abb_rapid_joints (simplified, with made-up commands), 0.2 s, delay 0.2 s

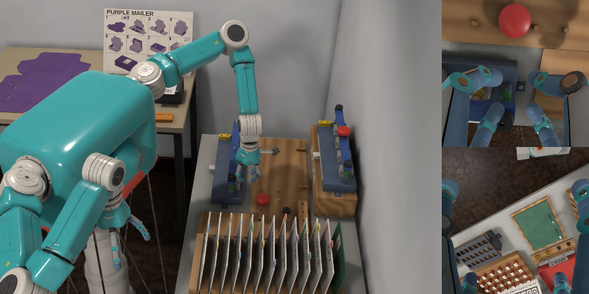R joints 68 63 -26 136 -64 116 -128, 282 -248 401, 0 1 -100, 79 62 0, 126, tips 0 -73 123, 72 0 123, 0 72 123, -72 0 123. L joints 87 83 -120 121 81 -48 -143, 339 389 129, 0 1 -100, 95 -31 0, 37, tips 0 25 123, 26 0 124, 0 -26 123, -25 0 124. Torso joints 554. Base. Camera 896 -935 1388, -35 70 -62, 89 45 1
T_ROB_R: MoveAbsJ [67.8,63.4,-26.4,135.7,-64.5,115.5,-127.5], v10, fine, tool0;
T_ROB_R: g_MoveTo 126.1;
T_ROB_R: Set_thumb [0.0,-72.5,123.2];
T_ROB_R: Set_index [72.4,0.0,123.3];
T_ROB_R: Set_middle [0.0,72.4,123.3];
T_ROB_R: Set_ring [-72.4,0.0,123.3];
T_ROB_L: MoveAbsJ [87.2,82.5,-120.5,121.3,80.8,-48.5,-143.1], v10, fine, tool0;
T_ROB_L: g_MoveTo 37.2;
T_ROB_L: Set_thumb [0.0,25.1,123.3];
T_ROB_L: Set_index [25.7,0.0,123.6];
T_ROB_L: Set_middle [0.0,-25.5,123.4];
T_ROB_L: Set_ring [-25.4,0.0,123.6];
Set_torso [553.7];
Set_base [0.0,0.0,0.0];

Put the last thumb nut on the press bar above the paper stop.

T_ROB_L: MoveAbsJ [85.9,78.5,-119.3,113.7,85.7,-47.4,-131.1], v200, fine, tool0;
T_ROB_L: g_MoveTo 37.6;
T_ROB_L: Set_thumb [0.0,24.3,123.3];
T_ROB_L: Set_index [25.8,0.0,123.5];
T_ROB_L: Set_middle [0.0,-26.3,122.8];
T_ROB_L: Set_ring [-25.3,0.0,123.6];
